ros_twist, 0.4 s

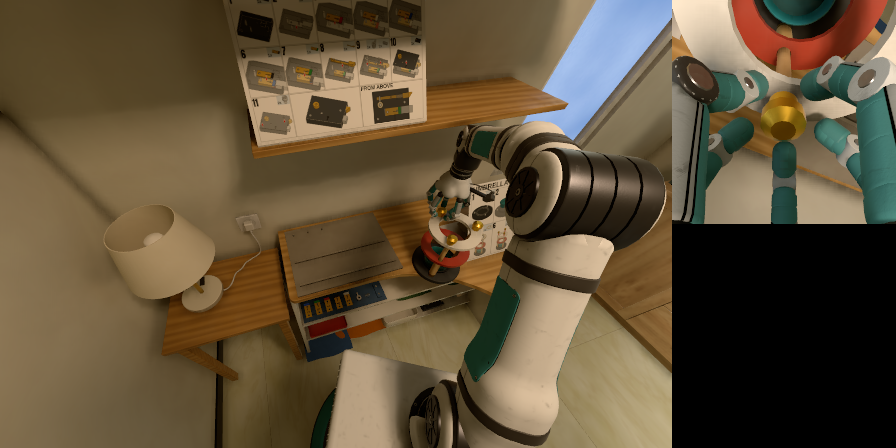R 641 -31 241, 0 0 -100, -6 100 0, 44, tips 0 -30 147, 29 -9 146, 18 24 146, -17 24 146, -28 -9 147. Camera 19 202 817, 64 13 -75, 20 -98 0

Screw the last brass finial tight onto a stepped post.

twist: {linear: {x: -0.001, y: -0.002, z: 0.001}, angular: {x: 0.00, y: 0.01, z: 1.99}}
gripper: {position: 0.034}
thumb: {thumb_x: 0.000, thumb_y: 0.013, thumb_z: 0.002}
index: {index_x: -0.012, index_y: 0.004, index_z: 0.003}
middle: {middle_x: -0.008, middle_y: -0.013, middle_z: 0.001}
ring: {ring_x: 0.007, ring_y: -0.010, ring_z: 0.001}
little: {little_x: 0.012, little_y: 0.005, little_z: 0.000}
